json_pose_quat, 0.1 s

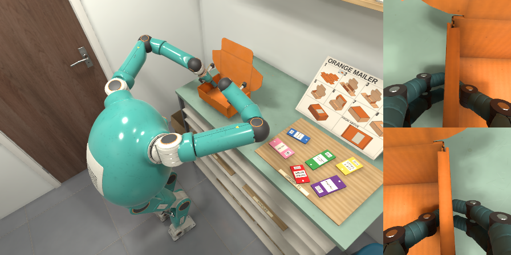R 581 -115 62, 50 0 -86, 0 -100 0, 3, tips 0 -9 142, 12 12 145, -12 12 145. L 586 125 54, 49 0 -87, 0 -100 0, 3, tips 0 13 144, 12 -8 143, -12 -8 144. Base. Camera -114 -747 979, 33 57 -75, 78 -61 -12
{"right": {"position": [0.581, -0.115, 0.062], "rotation": [0.000, -0.966, 0.001, -0.260], "gripper": 0.003, "thumb": [0.000, -0.009, 0.142], "index": [0.012, 0.012, 0.145], "middle": [-0.012, 0.012, 0.145]}, "left": {"position": [0.586, 0.125, 0.054], "rotation": [0.002, -0.968, 0.001, -0.252], "gripper": 0.003, "thumb": [0.000, 0.013, 0.144], "index": [0.012, -0.008, 0.143], "middle": [-0.012, -0.008, 0.144]}, "base": [0.000, 0.000, 0.000]}

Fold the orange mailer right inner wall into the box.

{"right": {"position": [0.581, -0.112, 0.063], "rotation": [0.004, -0.965, -0.001, -0.261], "gripper": 0.000, "thumb": [0.000, 0.006, 0.135], "index": [0.012, -0.011, 0.132], "middle": [-0.012, -0.011, 0.132]}, "left": {"position": [0.586, 0.121, 0.055], "rotation": [0.001, -0.967, 0.003, -0.253], "gripper": 0.000, "thumb": [0.000, -0.007, 0.135], "index": [0.012, 0.019, 0.125], "middle": [-0.012, 0.012, 0.133]}, "base": [0.002, -0.030, 0.022]}
